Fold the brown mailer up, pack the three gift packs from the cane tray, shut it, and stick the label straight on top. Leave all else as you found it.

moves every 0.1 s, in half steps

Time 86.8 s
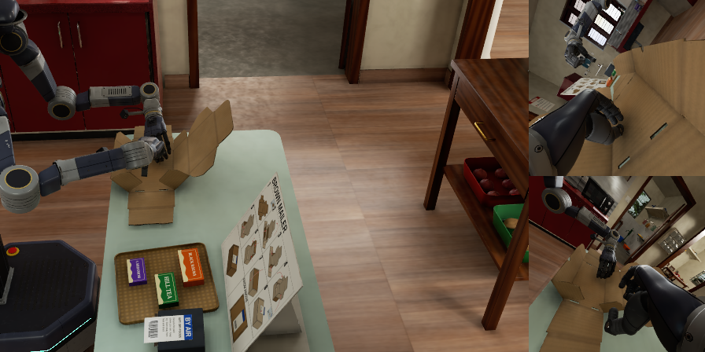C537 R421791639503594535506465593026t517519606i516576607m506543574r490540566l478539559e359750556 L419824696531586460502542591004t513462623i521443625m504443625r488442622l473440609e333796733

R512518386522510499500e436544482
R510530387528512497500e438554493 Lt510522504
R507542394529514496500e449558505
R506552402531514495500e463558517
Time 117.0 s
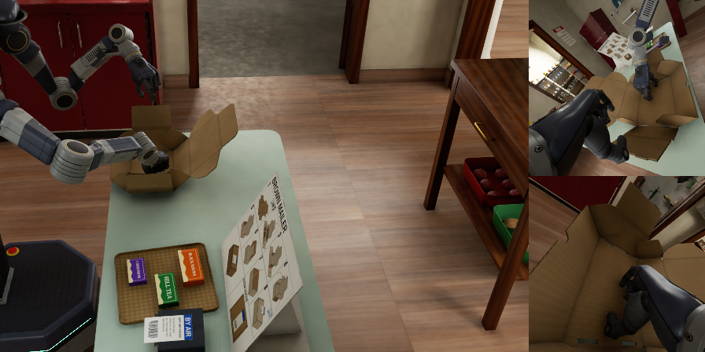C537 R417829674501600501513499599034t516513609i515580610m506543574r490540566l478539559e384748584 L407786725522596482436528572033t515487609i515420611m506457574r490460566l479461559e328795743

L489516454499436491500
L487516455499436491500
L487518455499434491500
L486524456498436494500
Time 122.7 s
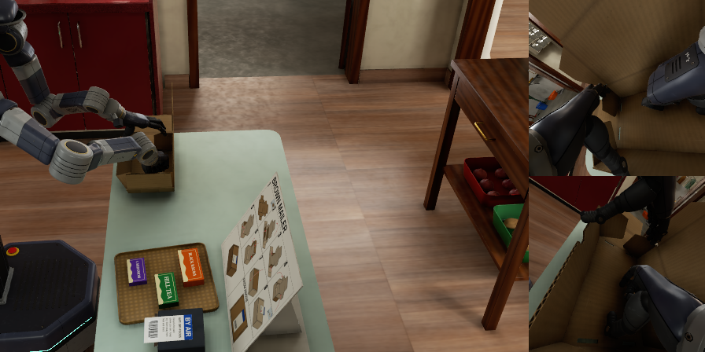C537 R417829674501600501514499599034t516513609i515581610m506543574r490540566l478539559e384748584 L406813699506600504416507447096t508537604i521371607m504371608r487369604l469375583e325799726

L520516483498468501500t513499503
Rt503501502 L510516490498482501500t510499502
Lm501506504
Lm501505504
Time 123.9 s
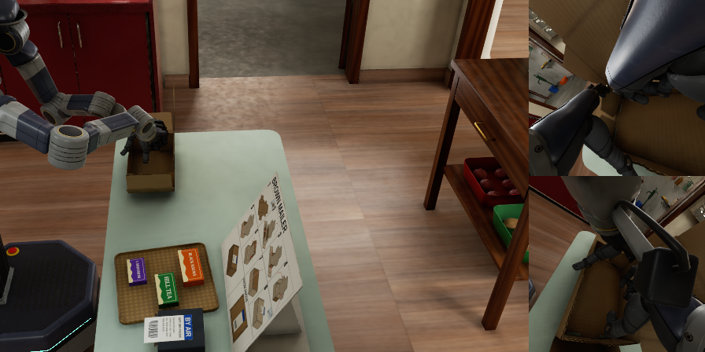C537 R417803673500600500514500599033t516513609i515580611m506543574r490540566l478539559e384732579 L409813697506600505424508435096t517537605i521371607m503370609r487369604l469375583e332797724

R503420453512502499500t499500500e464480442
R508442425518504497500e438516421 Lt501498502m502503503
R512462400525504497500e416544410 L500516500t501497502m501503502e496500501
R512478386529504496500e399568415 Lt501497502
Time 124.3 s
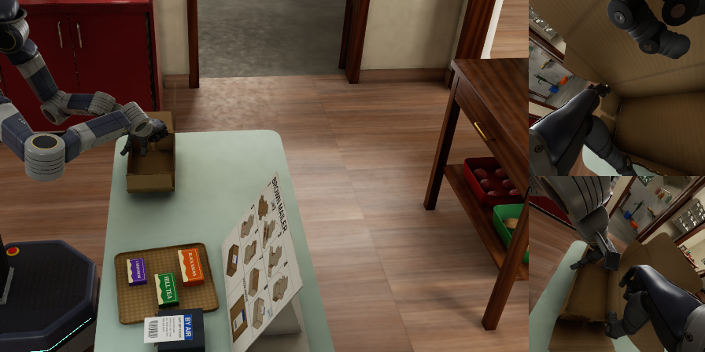C537 R419789658503599514516486598033t515514609i515580611m506543574r490540566l478539559e372733562 L409813697506600505425508435096t516537606i521371607m504369608r487369604l469375583e332796725

R511486381531504495500e395578433 Lt501497502
R513494380533504494500e400580456 Lm501505503
R511510381533504494500e409582476 Lt501497503
R512522383534504493500e425578495
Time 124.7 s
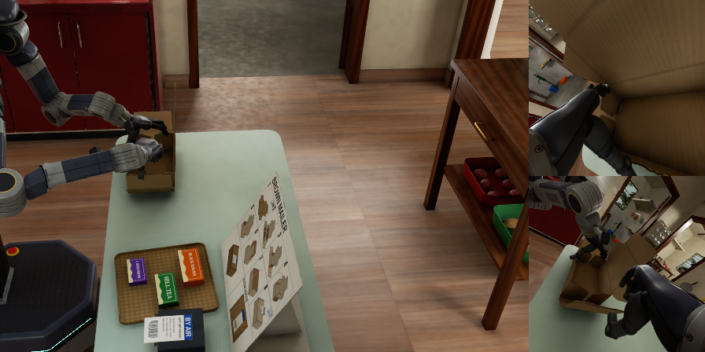C537 R422787632508592538518461590033t515514609i515580611m506543574r490540566l478539559e349751551 L409813697506600505425508435096t516537606i521371607m504369608r487369604l469375583e332797725

R512528383534504493500e444570508
R509528403530504493500e468552513 Lt500497502
R504518450516502498500
Lm502505503
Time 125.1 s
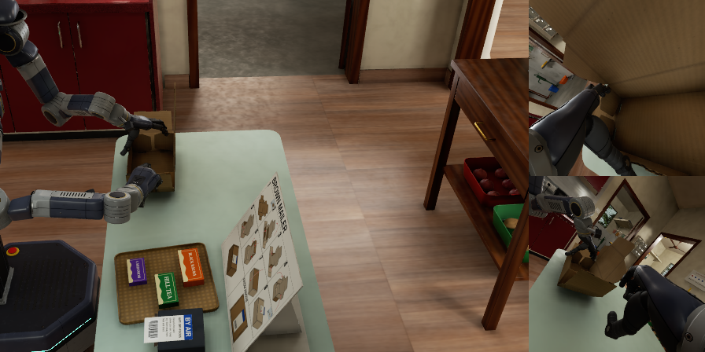C537 R424791612514581556519442579033t515513609i515580611m506543574r490540566l478539559e340762553 L409813697506600505425508435096t515536606i521371607m504369608r487369604l469375583e333797725

hold
hold
Lm501505503
hold
Rt500499502i500502503m500500502 Lm501506503
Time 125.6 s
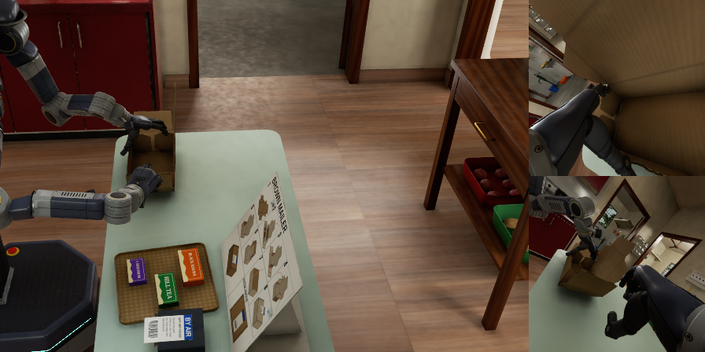C537 R424792612513582556519443580033t515513609i515580611m506543574r490540566l478539559e341762553 L409813697506600505425507435096t515536606i521371607m504369608r487369604l469375583e333797725

Rt501493509i501510510m499503517r500498510l500500502
Rt501485514i502519514m498523541r499507535l502497519
Rt500479510i505519509m498544544r496532552l498517543 Lm501505504
Rt499483504i505513502m499553530r498560542l493553543
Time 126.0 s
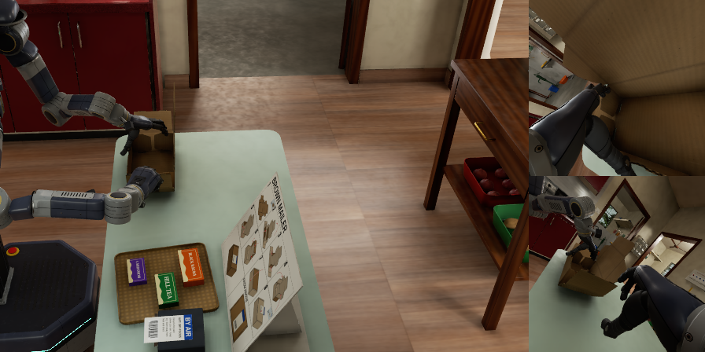C537 R424792612513582556519443580069t516498623i517600625m504564616r489547603l480538583e341762553 L409813697506600505425507435096t515536606i521371607m504370608r487369604l469375583e333797725

Rt501491501m500539511r499553519l490562521
Rt500497500m500521501l496540500
Rt499499500m500509499r500514498l500516495
R498500501502500499500t499503501i500495501m500500499r500501499l501499501
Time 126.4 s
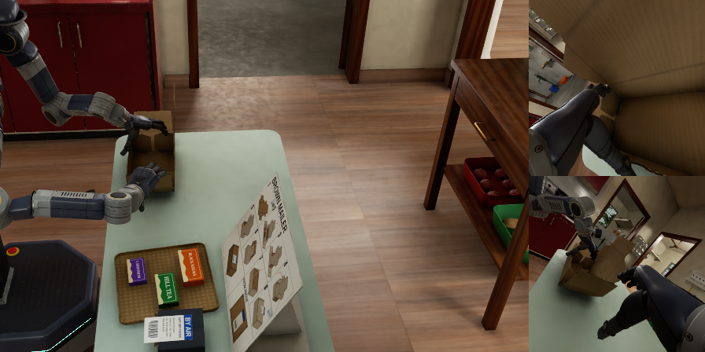C537 R424792612513582556519443580096t516489623i521606624m504605626r488601622l472599605e341762553 L409813697506600505425508435096t515536606i521371607m504370608r487369604l469375583e333797725

R496512505505500497500t499511501i500485502m500489500r500490499l501491504
R494526509510500493500t500512501i500485501l501492503
R493534510516502491500t500511500i500489500m500488500r500490500l500497501
R491536511516502491500t500508500i500497500m500496500l500498501
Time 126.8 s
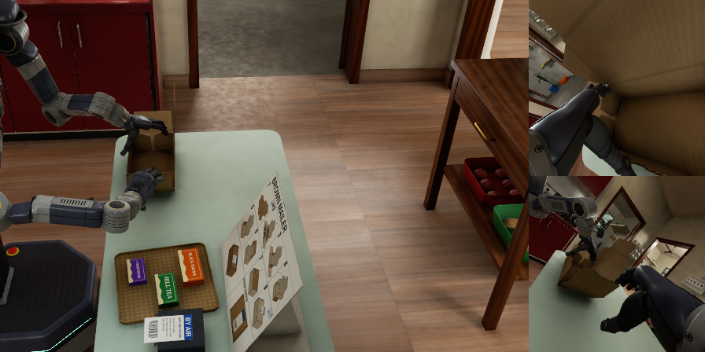C537 R423796614517577562516436575075t515501625i520589626m504593626r488591622l473591608e338768556 L409813697506600505425508435096t515536606i521371607m504370608r487369604l469375583e333797725

R489536513515500490500t500504500i501498500m500495500
R489534513515500490500m500499500e489532523
R491536511514502492500t500509500i500494500m500497500e492528523
R491536511514502492500t500501500i500499500m500499500e495528523
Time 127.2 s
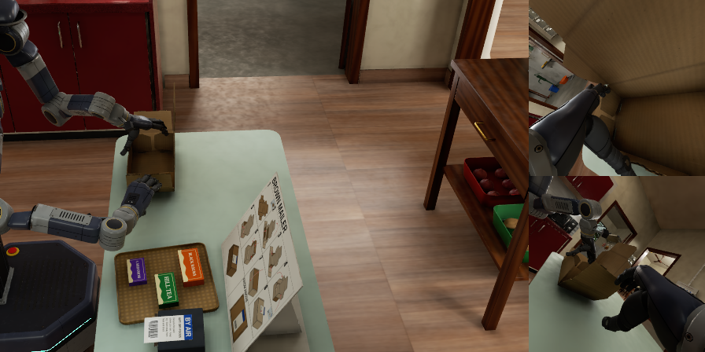C537 R421804616523567570512426566065t515507625i521586626m504589626r488588622l472589609e336776562 L409813697506600505425508435096t515536606i521371607m504370608r487369604l469375583e333797725

R491536511516500491500t500510500i500495500m500496500
R490534514516500491500t500496500i500502500m500499500
R492524530511498495500
R495512551505494497500
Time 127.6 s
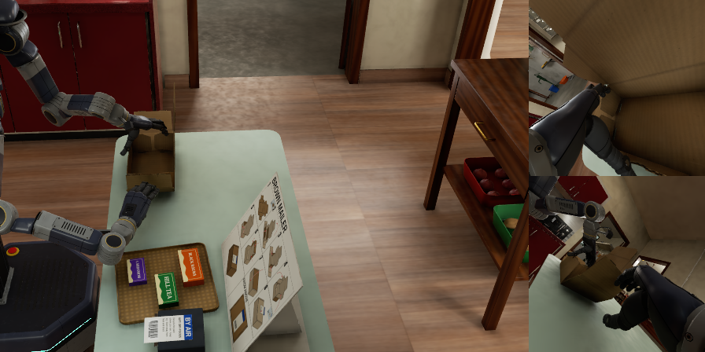C537 R419811621526557578507419558063t515508625i521586626m504587626r488588622l472589609e335782568 L409813697506600505425508435096t515536606i521371607m504370608r487369604l469375583e333797725

R495502562503492498500
R495494562504490499500i500501500e514506512
R497486561504490499500e519500506
R499482560503490498500
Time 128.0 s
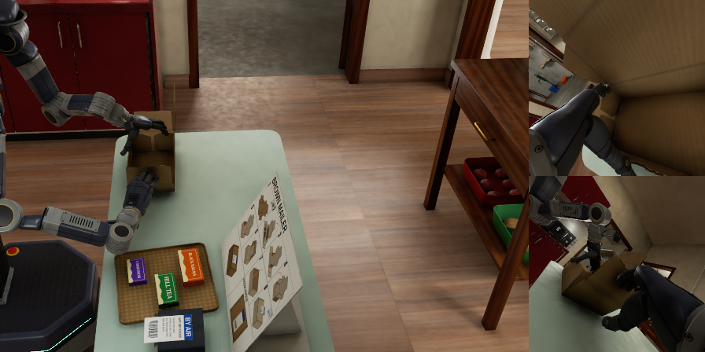C537 R418810634521554581502417555066t515506625i521587626m504587626r488588622l472589609e338784571 L409813697506600505425508435096t515536606i521371607m504370608r487369604l469375583e333797725

R500484559502488499500 Lm501504503
R499488557500488500500
R500490554500488500500
R500494552500488500500
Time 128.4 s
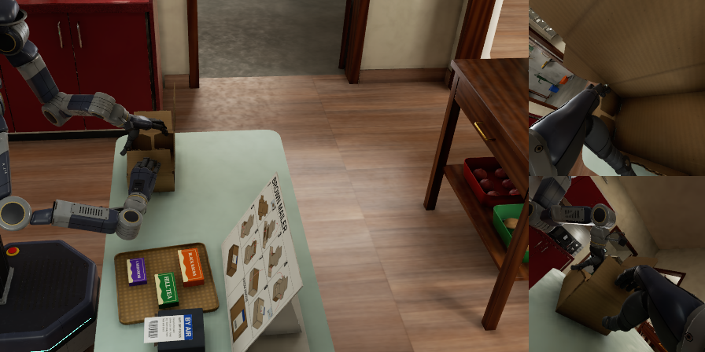C537 R418807647514554583497416555066t515506625i521587626m504587626r488588622l472589609e344784574 L409813697506600505425508435096t515536606i521371607m504370608r487369604l469375583e333797725

R503498545497490500500
R502500540494490499500e523500518
R501502536494490499500e523500515
R499504533496492501500e523494508
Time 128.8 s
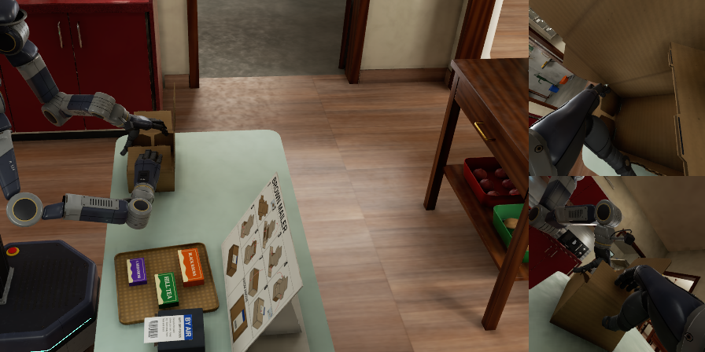C537 R418807655507556583492418556066t515506625i521587626m504587626r488588622l472589609e350784577 L409813697506600505425508435096t515536606i521371607m504370608r487369604l469375583e333797725

R501502522496496501500e515494504
R500500510497498500500
hold
Rt500498500
Rt500504500i500498500m500498500r500494500l500497500 Lm502505503
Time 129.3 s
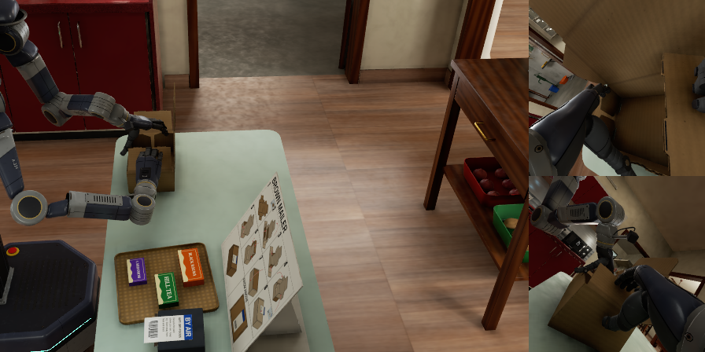C537 R418807658505557582490419558067t515506625i521587626m504587626r488588622l472589609e352783578 L409813697506600505425508435096t515536606i521371607m504370608r487369604l469375583e333797725

R502500506487494499500t500512500i500494500m500496500l500495500
R505500511474488499500t501521498i500489500m500494499
R503500515463494497500t501514499i500492500m500496499
R500500517458502493500t500509499i500493500m500496500r500496500l500496500e517462468
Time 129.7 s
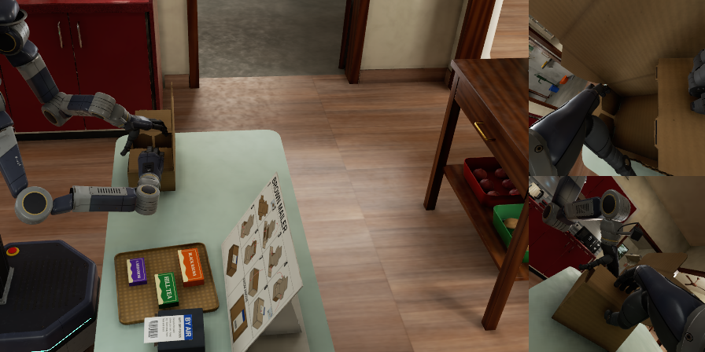C537 R419808659502571571486430570048t515518624i521581626m504582625r488583622l472584609e356778575 L409814697506600505425508435096t514535607i521371607m505369608r487369604l469375583e332797725

R497502517454504494500t500502499i500494499m500495500r500491500l500491500 Lt502498502
R498504514448506496500t500502499i500494499m500495500 Lt502499501m500505504
R499508513444508494500t500503500i500494500m500496500r500494500l500494500
R500512510444508491500t500504500i500495500m500497500r500496500e554414483 Lm500506504
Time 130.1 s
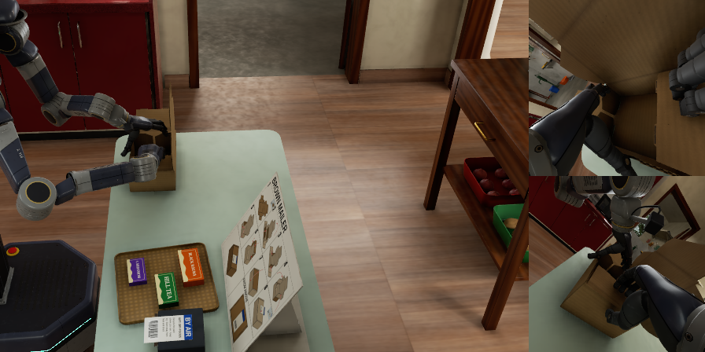C537 R419810661508592538487463592042t515520624i521577625m504576625r488574622l472575609e363765569 L409814697506600506425508435096t515535607i521371607m505369608r487369604l469375583e332797725

R500516507453508489500t500504500i500495500m500497500l500497500e551420493 Lt502500500
R501520504465506486500i500495500m500497500r500497500e538440502 Lm499506504
R500522500479504481500l500498500
R499522496489504478500t500504500i500495500m500497500r500497500l500497500 Lt501500500m499506504
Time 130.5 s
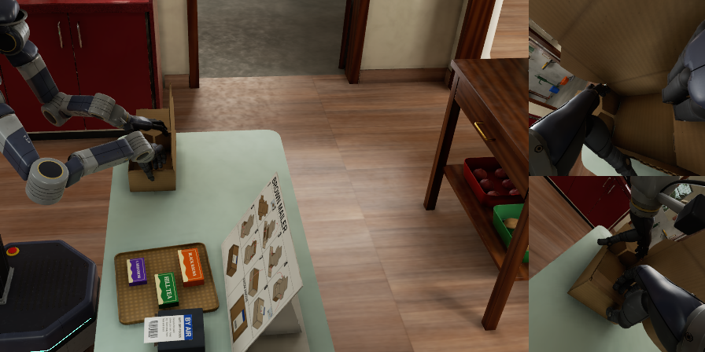C537 R419814660521597511489491599035t515523624i521573625m504573625r488570622l472572609e371752568 L409814697506600506424508435096t515536607i521371607m505369608r487369604l469375583e332797725

R499524496494504475500m500497500r500497500l500497500
R500526497496502471500t500504500i500495500m500497500r500497500l500497500
R499526498499502468500t500503499i500495499m500497500r500497500l500497500 Lt501500500m499507504
R497526500499502468500t500503499i500494499m500497500r500497500l500497500
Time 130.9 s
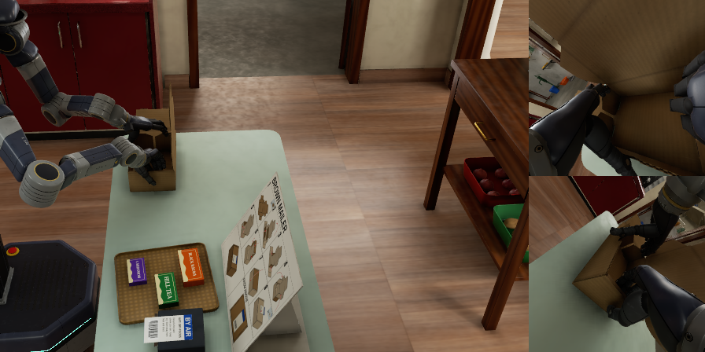C537 R420819660541591508490495599027t515527624i521570625m504569625r488566622l472568609e368753565 L409814697506600506424509435096t515536607i521371607m504369608r487369604l469375583e332797725

R498524501499502471500t500504499m500497500r500497500l500497500
R500522503499502474500t500504500 Lt501500499
R500516500498500480500t500502500
R500512500500500486500t501501500i500498500l500499500 Lt501500500
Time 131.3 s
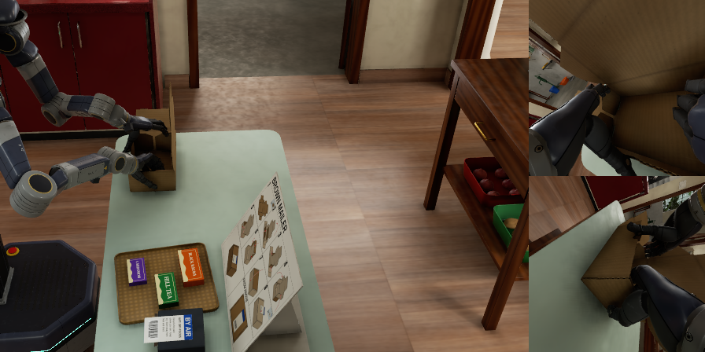C537 R421822660558581508490497600025t515528624i521568625m504567625r488564622l472566609e362760564 L409814697506600506424509435096t515536605i521371607m504369608r487369604l469375583e332797725

R500510500500500490500t501500500i500499500
Rt501499500m500501500
Lm499508503
Rt501499500i500499500
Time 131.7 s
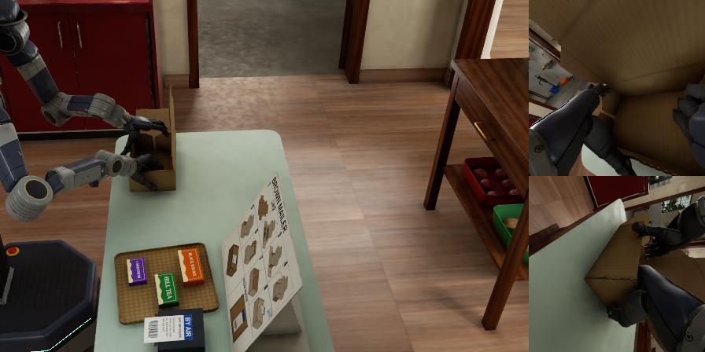C537 R421823660562578508490497599027t515526624i521569625m504568625r488564622l472565609e360763564 L409814697506600506424509435096t515537606i521371607m504369608r487369604l469375583e332797725

Rt500501500m500499500
R501506494t501510498i500493499m500497499 Lm499507504
R501510492t501518495i499489497m500495498 Lt500500501
R502508489i499488497m500495498r500496499 Lm498507505
